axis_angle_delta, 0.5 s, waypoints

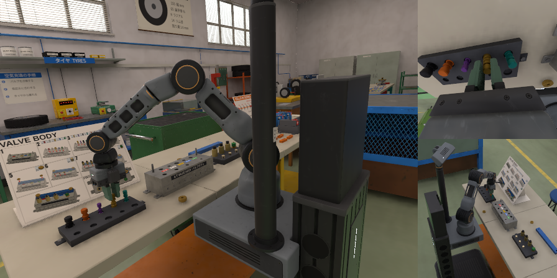R 424 330 914, 1 0 -100, 2 -100 0, 16. Base. Camera -321 617 1262, 67 -70 -24, -73 -68 -7

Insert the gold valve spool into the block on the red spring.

position: 0.3 -2.9 6.1; rotation: 0.92 -0.37 -0.12 0.1; gripper: 0.0
